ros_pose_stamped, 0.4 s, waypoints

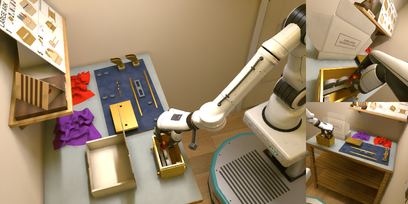R 600 -113 92, 15 -12 -98, 57 -80 19, 6, tips 23 47 176, 23 84 179, 9 64 89, -15 61 79, -31 59 73. Camera 885 507 1136, -25 -61 -76, -89 44 -6
pose: {position: {x: 0.5998, y: -0.1127, z: 0.0922}, orientation: {x: 0.947, y: 0.307, z: 0.052, w: 0.082}}
gripper: {position: 0.0059}
thumb: {thumb_x: 0.0226, thumb_y: 0.0467, thumb_z: 0.1761}
index: {index_x: 0.0227, index_y: 0.0839, index_z: 0.1785}
middle: {middle_x: 0.0094, middle_y: 0.0638, middle_z: 0.0885}
ring: {ring_x: -0.0147, ring_y: 0.0609, ring_z: 0.0793}
little: {little_x: -0.0311, little_y: 0.0593, little_z: 0.0725}

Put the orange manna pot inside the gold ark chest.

pose: {position: {x: 0.6007, y: -0.1147, z: 0.0916}, orientation: {x: 0.944, y: 0.319, z: 0.050, w: 0.072}}
gripper: {position: 0.0000}
thumb: {thumb_x: 0.0235, thumb_y: 0.0535, thumb_z: 0.1743}
index: {index_x: 0.0235, index_y: 0.0775, index_z: 0.1768}
middle: {middle_x: 0.0093, middle_y: 0.0634, middle_z: 0.0888}
ring: {ring_x: -0.0147, ring_y: 0.0608, ring_z: 0.0791}
little: {little_x: -0.0302, little_y: 0.0587, little_z: 0.0730}
